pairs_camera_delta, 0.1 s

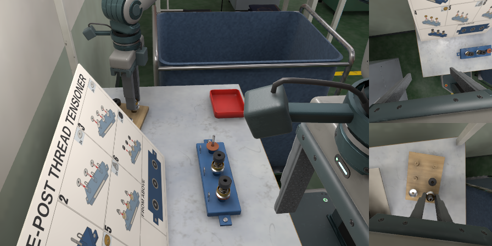R -140 -60 835, -2 75 66, 17 -65 74, 29. L 129 142 313, -2 75 66, -10 -66 75, 128. Base. Camera 555, 2 -75 -66

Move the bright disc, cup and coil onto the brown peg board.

R: position x=-1 y=+4 z=+3 grip=-29 | L: position x=+0 y=+0 z=+0 rotation rx=+0.0 ry=+0.0 rz=+0.0 | base forward=+0 left=+0 turn_left=+0.0
